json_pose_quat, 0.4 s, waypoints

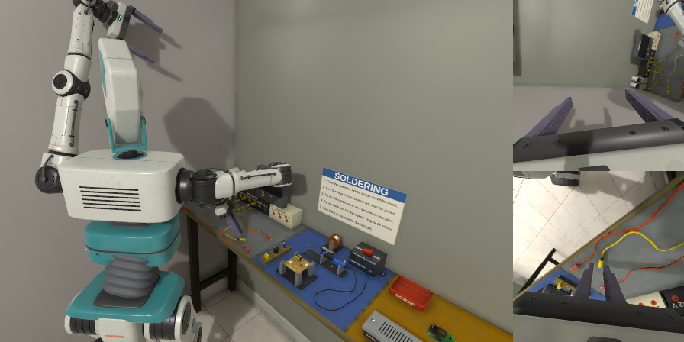R 290 -334 848, -2 -46 -89, 100 -5 0, 24. L 452 41 1616, 62 -64 -45, -51 10 -85, 128. Base. Camera -722 -426 1516, 94 2 -34, 4 -100 4
{"right": {"position": [0.290, -0.334, 0.848], "rotation": [0.166, 0.704, 0.669, -0.172], "gripper": 0.024}, "left": {"position": [0.452, 0.041, 1.616], "rotation": [0.121, -0.436, 0.731, -0.511], "gripper": 0.128}, "base": [0.000, 0.000, 0.000]}

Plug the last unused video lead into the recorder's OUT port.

{"right": {"position": [0.297, -0.342, 0.826]}}
